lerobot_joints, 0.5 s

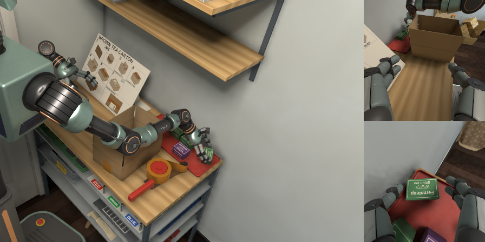R joints 33 18 52 -26 -65 159, 625 -554 58, 25 -65 -72, -93 -36 0, 87, tips 0 -53 146, 12 51 147, -12 51 147. L joints 6 -2 114 59 -101 28, 444 25 224, 8 -86 -50, -100 -9 0, 99, tips 0 59 146, 12 -58 147, -12 -58 147. Torso joints 832. Base. Camera -431 -835 1178, 69 29 -67, 51 -84 16
{"right_j1.pos": 32.6, "right_j2.pos": 17.7, "right_j3.pos": 51.7, "right_j4.pos": -25.6, "right_j5.pos": -65.2, "right_j6.pos": 158.9, "right_grip.pos": 69, "right_thumb_x.pos": 0.0, "right_thumb_y.pos": -52.9, "right_thumb_z.pos": 145.5, "right_index_x.pos": 11.5, "right_index_y.pos": 51.3, "right_index_z.pos": 146.9, "right_middle_x.pos": -11.5, "right_middle_y.pos": 51.3, "right_middle_z.pos": 147.0, "left_j1.pos": 6.4, "left_j2.pos": -2.5, "left_j3.pos": 114.1, "left_j4.pos": 59.2, "left_j5.pos": -101.4, "left_j6.pos": 28.2, "left_grip.pos": 79, "left_thumb_x.pos": 0.0, "left_thumb_y.pos": 58.6, "left_thumb_z.pos": 145.5, "left_index_x.pos": 11.5, "left_index_y.pos": -57.6, "left_index_z.pos": 146.8, "left_middle_x.pos": -11.5, "left_middle_y.pos": -57.9, "left_middle_z.pos": 146.9, "t1.pos": 832.4, "forward.pos": 0.0, "left.pos": 0.0, "turn_left.pos": 0.0}

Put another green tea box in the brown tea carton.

{"right_j1.pos": 34.1, "right_j2.pos": 16.9, "right_j3.pos": 44.9, "right_j4.pos": -27.9, "right_j5.pos": -60.3, "right_j6.pos": 161.9, "right_grip.pos": 69, "right_thumb_x.pos": 0.0, "right_thumb_y.pos": -52.9, "right_thumb_z.pos": 145.5, "right_index_x.pos": 11.5, "right_index_y.pos": 51.5, "right_index_z.pos": 146.8, "right_middle_x.pos": -11.5, "right_middle_y.pos": 51.0, "right_middle_z.pos": 147.0, "left_j1.pos": 6.4, "left_j2.pos": -2.5, "left_j3.pos": 114.1, "left_j4.pos": 59.2, "left_j5.pos": -101.4, "left_j6.pos": 28.2, "left_grip.pos": 79, "left_thumb_x.pos": 0.0, "left_thumb_y.pos": 59.6, "left_thumb_z.pos": 145.2, "left_index_x.pos": 11.5, "left_index_y.pos": -57.9, "left_index_z.pos": 146.7, "left_middle_x.pos": -11.5, "left_middle_y.pos": -58.3, "left_middle_z.pos": 146.9, "t1.pos": 832.4, "forward.pos": 0.0, "left.pos": -0.1, "turn_left.pos": 0.0}
